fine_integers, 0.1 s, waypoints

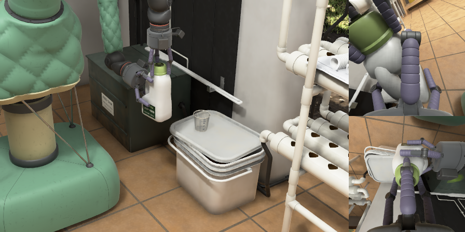R 417 -189 514, 0 0 -100, -66 75 0, 53. L 402 -198 438, 18 -97 -17, -98 -18 3, 102. Camera -378 -1503 1187, 48 73 -49, 84 -54 2
41697,-18926,51424,11106,-29366,27,5257,40188,-19785,43759,14888,-12080,12252,10200

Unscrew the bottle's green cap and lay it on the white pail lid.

41650,-18952,51494,11265,-29330,17,4356,40172,-19779,43762,14884,-12080,12251,6196
